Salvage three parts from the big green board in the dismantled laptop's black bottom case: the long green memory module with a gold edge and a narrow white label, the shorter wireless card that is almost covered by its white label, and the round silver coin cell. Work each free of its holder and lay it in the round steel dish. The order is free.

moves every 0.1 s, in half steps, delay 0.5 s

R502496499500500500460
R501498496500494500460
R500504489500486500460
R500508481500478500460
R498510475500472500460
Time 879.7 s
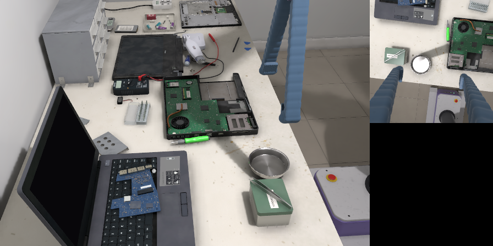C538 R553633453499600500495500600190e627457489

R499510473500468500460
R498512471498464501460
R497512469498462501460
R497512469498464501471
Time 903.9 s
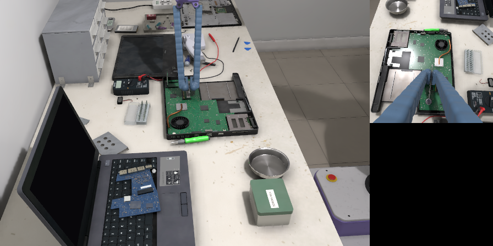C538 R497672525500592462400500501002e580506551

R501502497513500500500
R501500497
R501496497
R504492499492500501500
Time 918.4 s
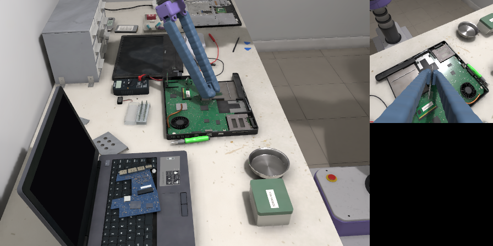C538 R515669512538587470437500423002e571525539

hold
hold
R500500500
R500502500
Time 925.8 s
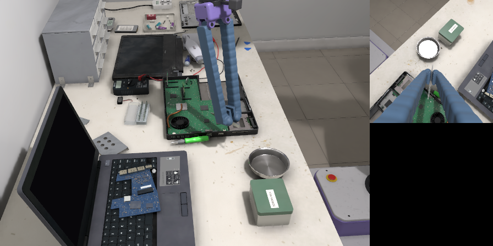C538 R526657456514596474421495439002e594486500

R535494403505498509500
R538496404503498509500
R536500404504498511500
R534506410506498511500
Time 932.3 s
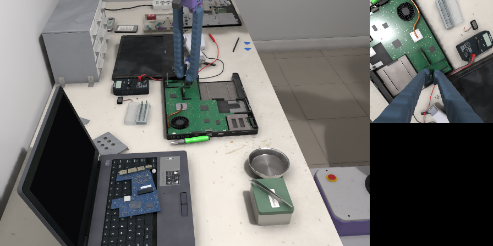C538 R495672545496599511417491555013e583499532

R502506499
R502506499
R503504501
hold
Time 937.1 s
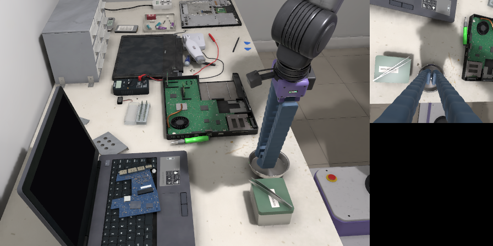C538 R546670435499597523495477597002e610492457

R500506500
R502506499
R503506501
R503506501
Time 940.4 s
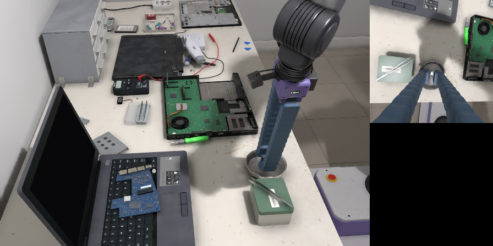C538 R547669433499597523495477597013e611493456

R478460540499486498500
R479480542499474496500
R476494545498468494500
R469496551496466495500
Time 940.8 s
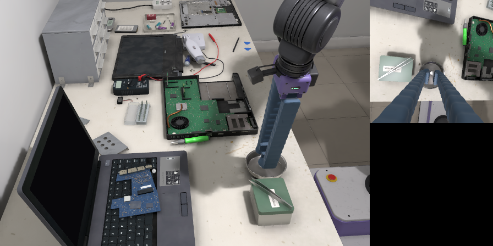C538 R546663434499597523495477597013e613488459

R466498561496464495500
R465498568497464497500
R463500568497466497500
R463500568497466497500
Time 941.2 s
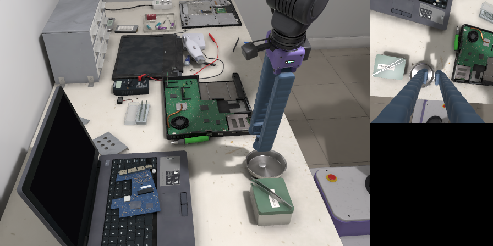C538 R541656442497598521481478596024e612483466

R462498567497466497500
R463498568497466497500
R463500568497466497500
R463500568497466497500
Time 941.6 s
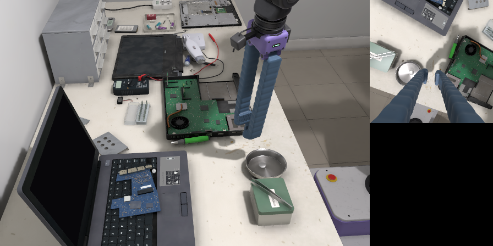C538 R534657456496598517456483588024e608480477

R463498568497466499500
R463498568497466499500
R463500568499464496500
R461500569499464496500
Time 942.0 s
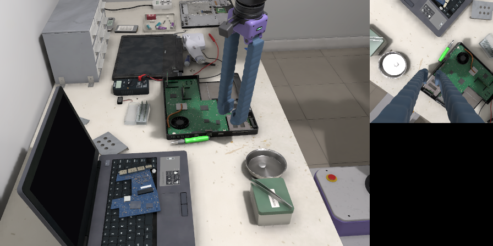C538 R525657471495599513434487574024e603480489

R462500567497466497500
R462498567497466497500
R463500568497466497500
R463502568497466499500
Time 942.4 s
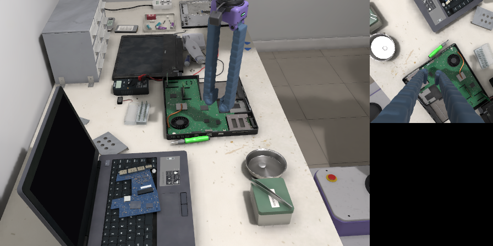C538 R516658486495600508417491554024e598481500

R465500563497466499500
R469498556497466497500
R472502548497466497500
R476506547497470499500
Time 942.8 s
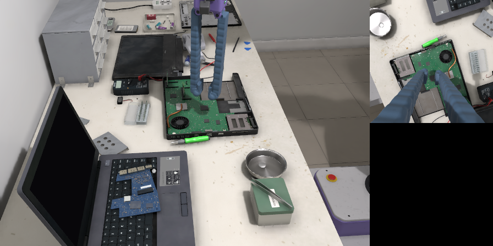C538 R508658501497600505405496531024e592486511

R473514550498482501500
R471524555
R476530545
R485526529
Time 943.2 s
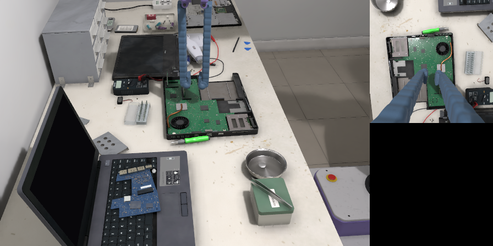C538 R500659514500600501400500505024e587492521

R494512513
hold
hold
hold
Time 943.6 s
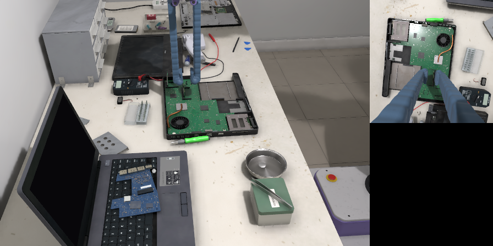C538 R494664525501600499400501494024e582499528

R502510499
R504524499
R504530499
R502524499
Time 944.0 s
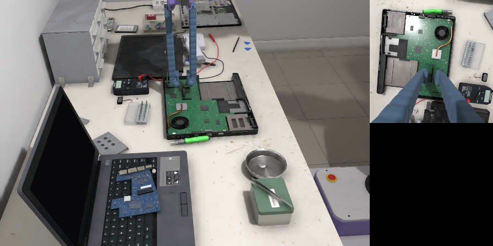C538 R492667528500600500400500494024e581501529

R502512499
hold
hold
R503496501500500500476
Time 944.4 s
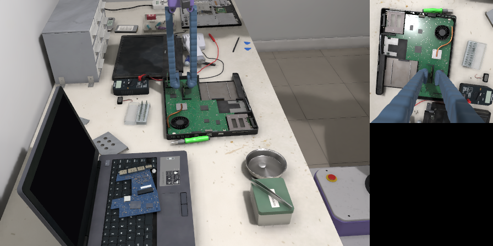C538 R492671528500600500400500494024e580503528

hold
hold
R502496499
hold
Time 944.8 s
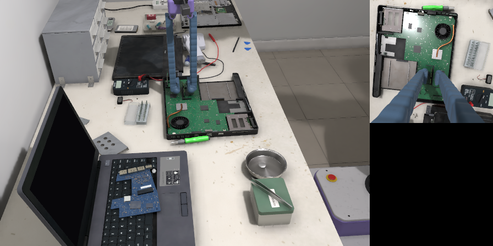C538 R492674528500600500400500494024e580504528

hold
R502476499
R503456497
R514440485
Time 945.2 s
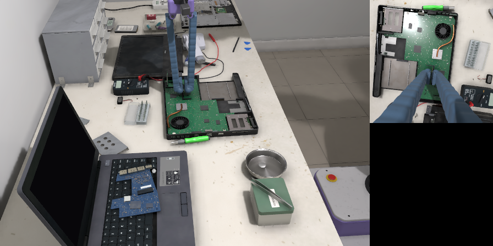C538 R492674528500600500400500494002e579504528

R526440465502498499500
R542456440502492499500
R555476421499488498500
R557490416499486498500
R559494415499488496500
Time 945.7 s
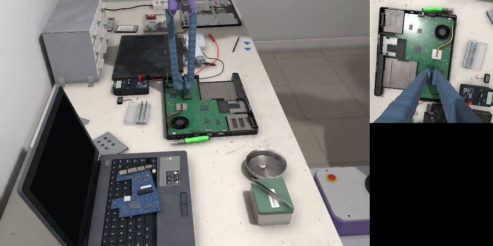C538 R493668527500600500400500494002e582499528

R561494415499488496500
R561494415497488499500
R561494415497488499500
R561494415497488499500
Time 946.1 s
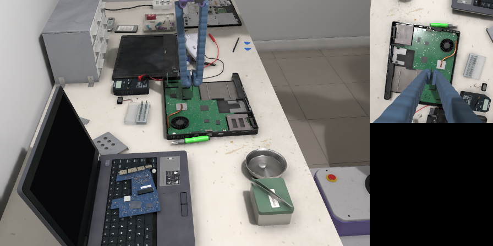C538 R502661513499600501401499487002e590488518

R559494415499488496500
R557494416499488496500
R556494419497490497500
R554494426497490499500
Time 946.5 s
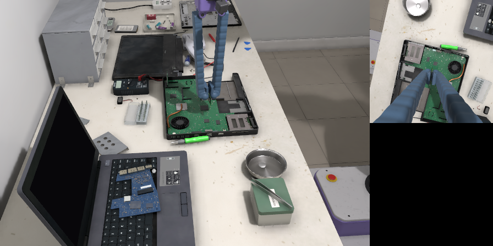C538 R515660494499600501402499478002e596482506

R544494440497492499500
R534496452497494499500
R518496474
hold
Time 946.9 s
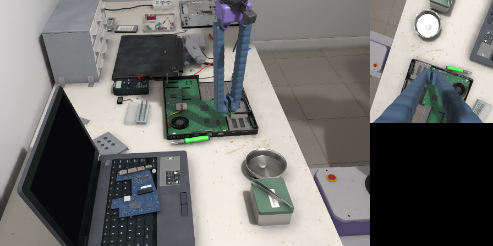C538 R528660475499600501405500469002e602478495

hold
hold
R511498483
R521498465
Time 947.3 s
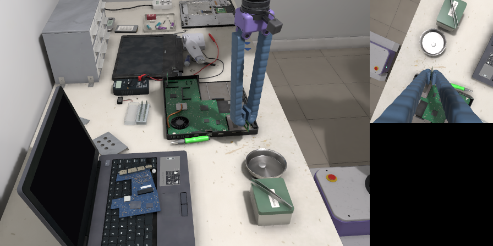C538 R536660463499600501407500464002e606476489

R529498445
R535496432
R540498422
R541502419
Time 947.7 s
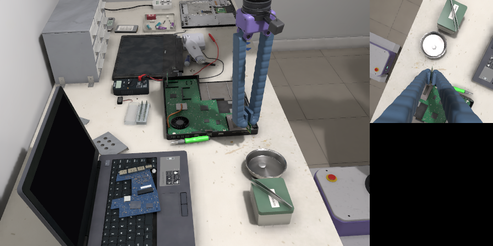C538 R536660462500600500407500464002e606476489

R535520437
R527538456
R516542479
R507534495
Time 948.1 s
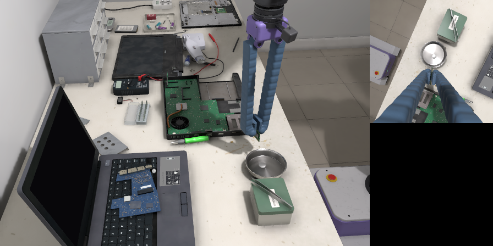C538 R543660449499600501407500464002e611476480

R503516503
hold
hold
hold
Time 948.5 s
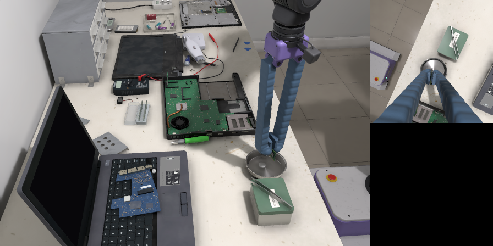C538 R550666437500600501407500464002e611480472

R502498499
R502500499
R502504499
R500506500
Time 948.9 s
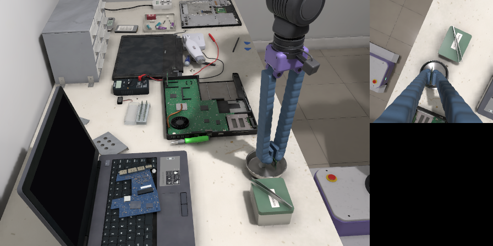C538 R550670437500600500407500464002e610481472

R500504500
R502502499
R502502499
hold
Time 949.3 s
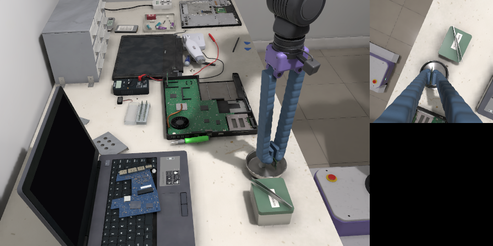C538 R550670437500600500407500464002e609482472

R501500502
R501500502
R502502499
R502502499
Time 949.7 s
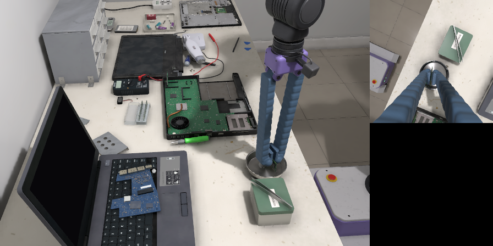C538 R550672437500600500407500464002e609483471

R502502499
hold
R502496499
hold
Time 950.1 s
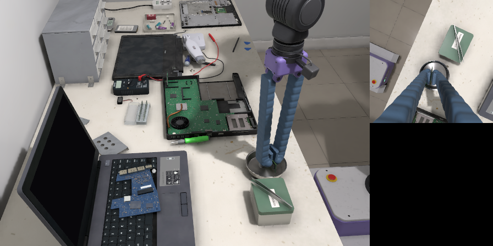C538 R550673437500600500407500464002e608483471

R501496502
hold
hold
hold
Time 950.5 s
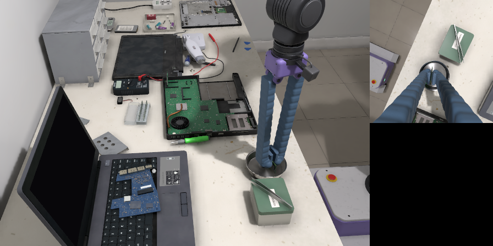C538 R550673437500600500407500464002e609483471

hold
R500494500
R497494497
R494496496
R492498496
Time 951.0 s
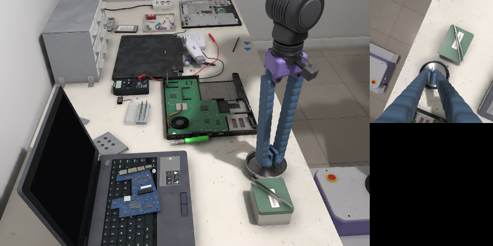C538 R550673437500600500407500464002e608483471

R490498497
R493496498
R495498498
hold
hold
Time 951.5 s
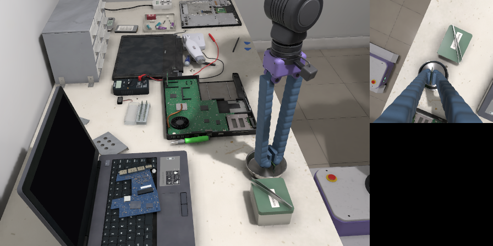C538 R549673436500600500407500464002e608484471

hold
hold
hold
hold
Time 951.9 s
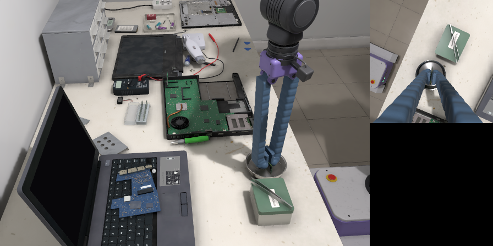C538 R547673436500600500407500464002e607485471

R503500501
hold
R500500500
R500496500
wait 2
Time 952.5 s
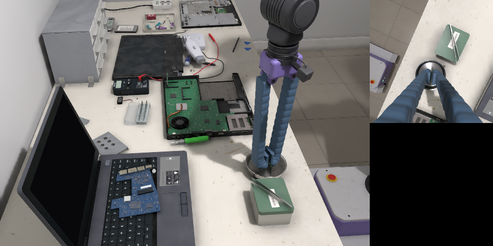C538 R547673436500600500407500464002e607485471

hold
R502498499
hold
R502498499500500500510
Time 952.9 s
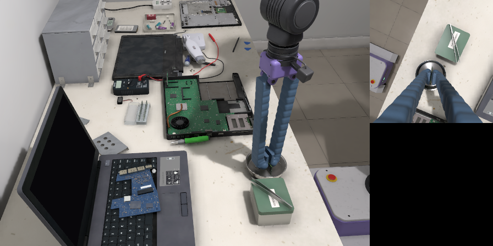C538 R547673436500600500407500464002e607485471

R503498501500500500508
hold
hold
R504494501
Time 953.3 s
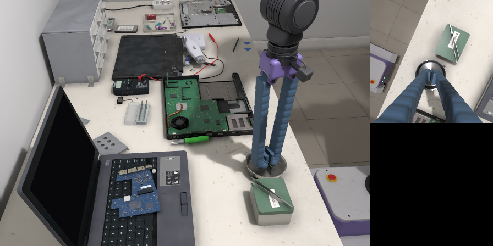C538 R547673436500600500407500464002e607485471

R512494504
R517494507
R517494507
R514482504
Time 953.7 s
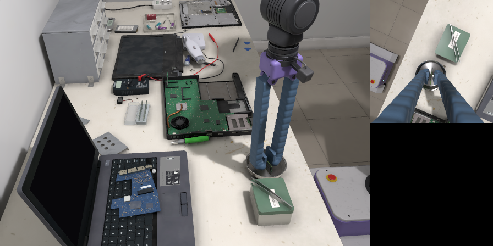C538 R547673436500600500407500464014e607485471

R510466503
R508454504
R505448502
R502456499
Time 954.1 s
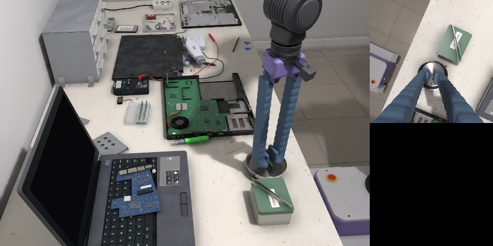C538 R550673437500600500407500464014e609483471

hold
R500494500
hold
hold
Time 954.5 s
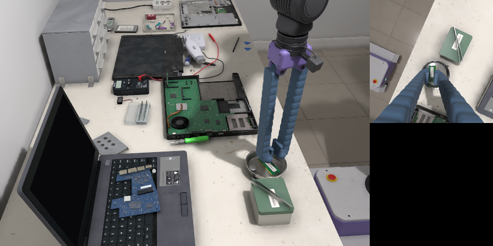C538 R551666437499600500407499464014e613477473

R495504498502496495500
R488512496504494492500
R480520492504492488500
R480522492505490485500
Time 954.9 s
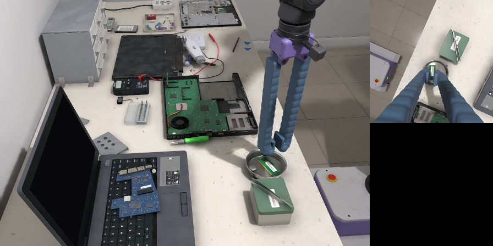C538 R551662437500600500407500464014e614476474

R482528491506490487500
R485534493504492492500
R492530494501496497500
R497524497
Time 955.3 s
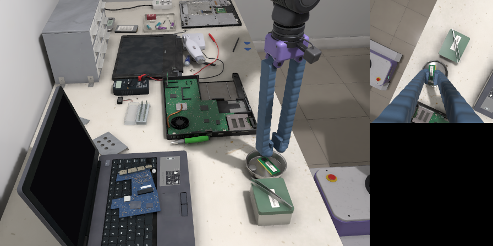C538 R549664437504600502408505461014e609483472

R497512499
hold
R503500501
hold
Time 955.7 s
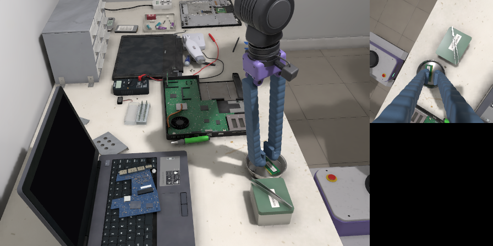C538 R545671435513599506411514456014e601495468

hold
hold
R503502501
hold
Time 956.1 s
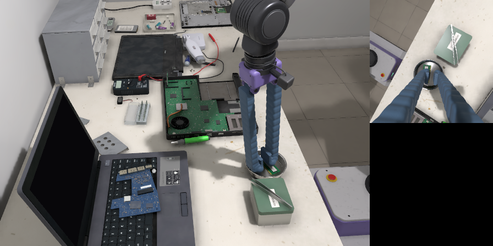C538 R545673435512599506411514456014e601496468

R502496499500500500500
R503496501
hold
hold
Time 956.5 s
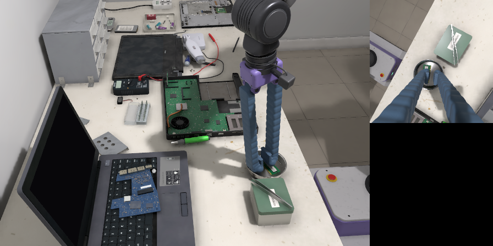C538 R545674435512599506411513456014e601496468

hold
hold
R505498502
R510498503502500499500
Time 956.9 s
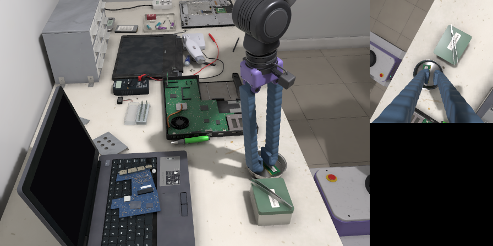C538 R545674435512599506411513456014e601495468

R514498504
R514498504
R515496505
R514496504
R513496502
R511496502
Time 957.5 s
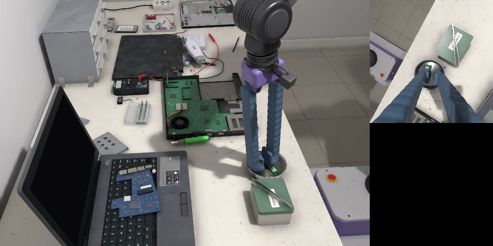C538 R546674435512599507411514456014e601495468

R508496504
R505496502
R503492501
R502486499
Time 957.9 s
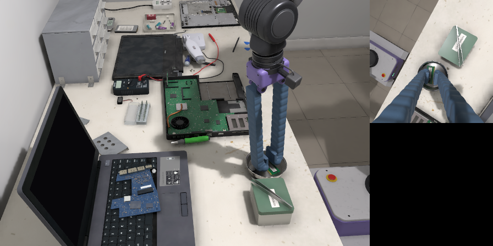C538 R549674436512599507411514456014e603493468

R502474499
R503462501
R501452502
R500450500
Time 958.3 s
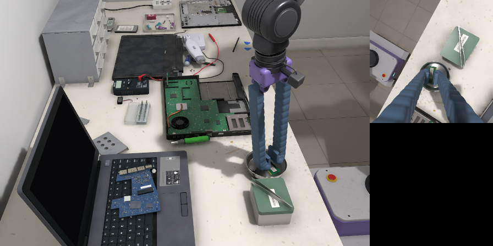C538 R550673436512599507411514456014e603492468

R502468499
R502486499
hold
hold
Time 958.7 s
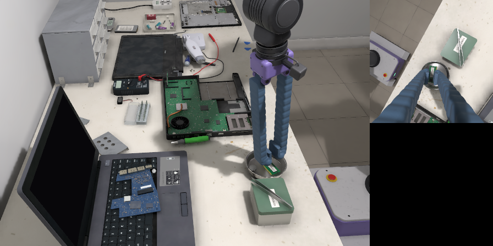C538 R550666436512599506411513456014e606488469

R502488487500500500526
R499480468
R497484444497490503500
R497492425494482508500
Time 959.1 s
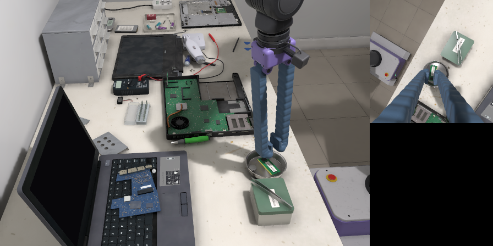C538 R550662436512599506411514456014e607486470

R495494408493480511500
R495494402493480511500
R494498406493482509500
R496498418492484507500
